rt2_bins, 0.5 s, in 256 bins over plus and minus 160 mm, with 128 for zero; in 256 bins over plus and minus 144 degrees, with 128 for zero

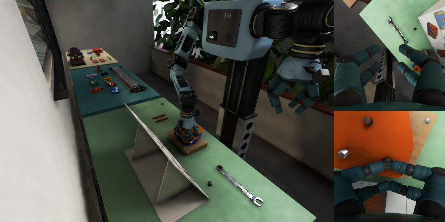R 343 84 61, 0 1 -100, -22 98 1, 7, tips 19 -13 108, 19 10 109, -19 5 107, -19 -5 107. L 261 430 382, 0 0 -100, 79 -61 0, 30, tips 19 23 131, 19 -23 131, -19 -23 131, -19 23 131. Base. Camera 746 645 620, -41 -76 -50, -88 48 -2

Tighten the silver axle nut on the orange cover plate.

0 128 126 128 128 128 122 255 128 122 132 128 137 135 128 135 133 128 122 133 128 128 128 128 128 128 187 128 128 128 128 128 128 128 128 128 128 128 128 128 128 128
